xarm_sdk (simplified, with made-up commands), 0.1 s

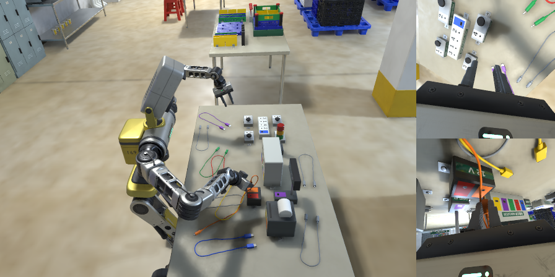R 487 -97 93, 53 44 -72, -64 77 -1, 12. L 376 439 238, 33 0 -94, -93 -17 -33, 34. Base. Camera 442 -1187 1208, -10 79 -60, 99 8 -7
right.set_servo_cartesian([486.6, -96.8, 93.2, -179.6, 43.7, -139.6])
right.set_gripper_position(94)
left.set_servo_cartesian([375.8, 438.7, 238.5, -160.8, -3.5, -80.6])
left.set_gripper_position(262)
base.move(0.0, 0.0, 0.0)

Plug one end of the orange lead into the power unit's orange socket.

right.set_servo_cartesian([486.7, -96.9, 92.0, -179.6, 43.6, -139.6])
right.set_gripper_position(0)
left.set_servo_cartesian([375.8, 438.7, 238.4, -160.8, -3.5, -80.6])
base.move(-0.1, -0.1, 0.0)
